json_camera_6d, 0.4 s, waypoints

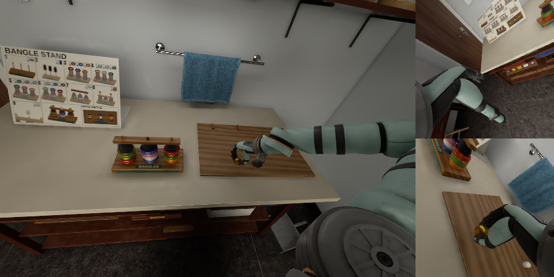R 116 85 620, -14 74 66, -58 -60 55, 20, tips 13 24 104, 18 56 105, 4 56 105. L -481 209 -8, -14 74 66, 58 60 -55, 81, tips 13 10 103, 18 -89 104, 3 -90 105. Base. Head -37 31. Camera 522, 14 -74 -66
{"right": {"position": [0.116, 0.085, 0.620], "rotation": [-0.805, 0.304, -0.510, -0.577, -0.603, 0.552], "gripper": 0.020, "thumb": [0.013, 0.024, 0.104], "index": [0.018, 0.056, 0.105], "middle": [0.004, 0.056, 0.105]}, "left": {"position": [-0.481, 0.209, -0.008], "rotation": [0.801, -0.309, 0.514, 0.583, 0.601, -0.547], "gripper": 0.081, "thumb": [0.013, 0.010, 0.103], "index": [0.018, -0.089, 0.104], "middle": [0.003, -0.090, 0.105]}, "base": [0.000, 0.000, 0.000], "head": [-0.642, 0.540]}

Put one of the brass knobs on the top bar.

{"right": {"position": [0.075, 0.015, 0.598], "rotation": [-0.798, 0.310, -0.516, -0.586, -0.600, 0.545], "gripper": 0.005, "thumb": [0.014, 0.036, 0.100], "index": [0.017, 0.047, 0.102], "middle": [0.004, 0.052, 0.104]}, "left": {"position": [-0.482, 0.209, -0.008], "rotation": [0.801, -0.307, 0.513, 0.582, 0.599, -0.550], "gripper": 0.081, "thumb": [0.013, 0.010, 0.103], "index": [0.018, -0.089, 0.104], "middle": [0.003, -0.090, 0.105]}, "base": [0.000, 0.000, 0.000], "head": [-0.640, 0.541]}
